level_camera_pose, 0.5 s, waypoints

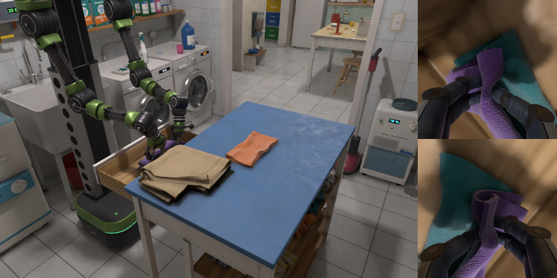R -304 846 1265, -26 95 19, -97 -26 -5, 2, tips 0 -9 141, 12 10 144, -12 10 144. L -209 845 1400, -26 95 18, 29 25 -92, 5, tips 0 10 142, 12 -13 145, -12 -11 145. Base. Camera 1638, -2 51 86, 100 3 0
R424711566474595519403474495002t500500500i500500500m500500500 L448711600474595518529525408005t500500500i500500500m500500500 B500500500

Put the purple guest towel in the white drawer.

R424712565475595518403475495000t500522488i500481491m500482491 L449711600475595517530524408000t500475485i500521490m500518490
